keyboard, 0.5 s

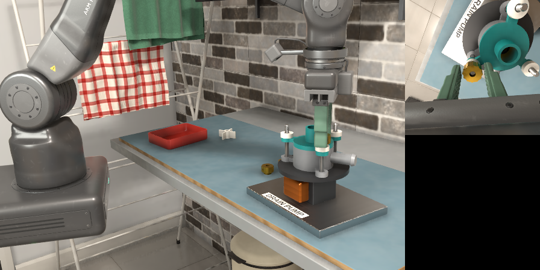R 194 243 750, 0 100 0, 38 0 93, 34. Camera 408, -2 29 96, 100 6 0

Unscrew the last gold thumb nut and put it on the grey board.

> a1 f1 e47 x1
